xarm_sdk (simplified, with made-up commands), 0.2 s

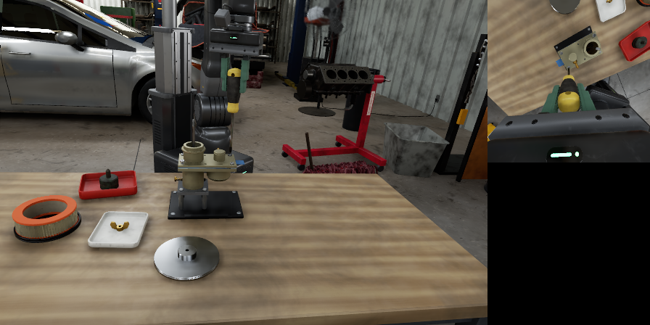R 357 -247 300, 0 0 -100, -91 -42 0, 32. Base. Camera 863 -846 439, -56 73 -39, 77 63 7
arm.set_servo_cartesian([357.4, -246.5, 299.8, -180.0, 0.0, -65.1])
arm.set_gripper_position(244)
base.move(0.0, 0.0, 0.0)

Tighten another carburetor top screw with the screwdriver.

arm.set_servo_cartesian([357.2, -247.4, 299.5, -180.0, 0.0, -35.1])
arm.set_gripper_position(3)
base.move(0.1, 0.1, 0.0)
